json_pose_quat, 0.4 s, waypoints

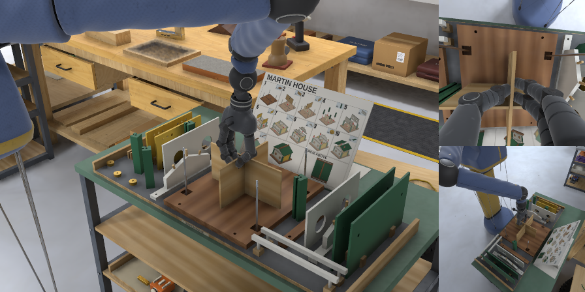R 697 -260 162, -3 9 -100, -8 99 9, 0, tips 0 -12 176, 15 10 177, -15 10 177. Base. Camera -245 -1243 968, 58 65 -49, 73 -68 -3
{"arm": {"position": [0.697, -0.260, 0.162], "rotation": [0.014, 0.041, -0.998, -0.043], "gripper": 0.000, "thumb": [0.000, -0.012, 0.176], "index": [0.015, 0.010, 0.177], "middle": [-0.015, 0.010, 0.177]}, "base": [0.000, 0.000, 0.000]}

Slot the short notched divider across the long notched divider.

{"arm": {"position": [0.696, -0.260, 0.160], "rotation": [0.015, 0.041, -0.998, -0.045], "thumb": [0.000, 0.017, 0.159], "index": [0.015, -0.013, 0.166], "middle": [-0.015, -0.014, 0.165]}}
